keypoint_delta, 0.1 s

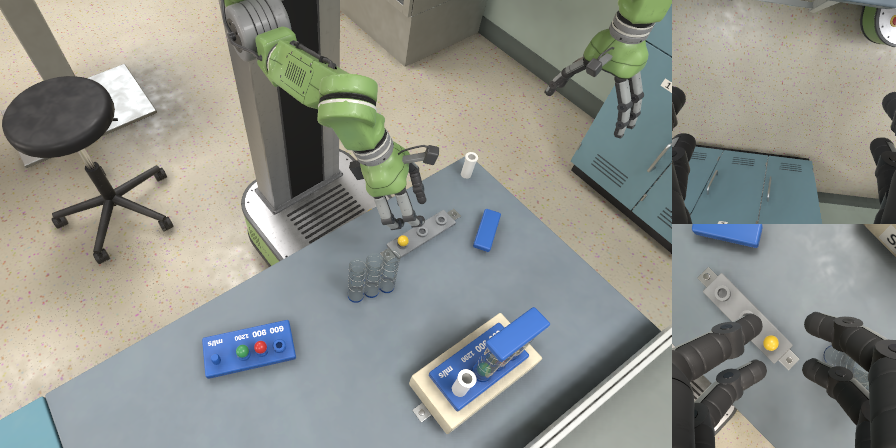R 126 712 505, 44 89 -8, -16 -1 -99, 27, tips 18 -22 147, 18 22 147, -18 21 146, -18 -21 146. L 470 660 705, 0 100 -4, -64 3 76, 126, tips 18 74 147, 18 -74 147, -18 -74 147, -18 74 147. Camera 867, 0 83 56, 100 0 0

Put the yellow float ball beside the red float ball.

R517544512499499510501500501t500500500i500500500m500499499r500500500 L500500500
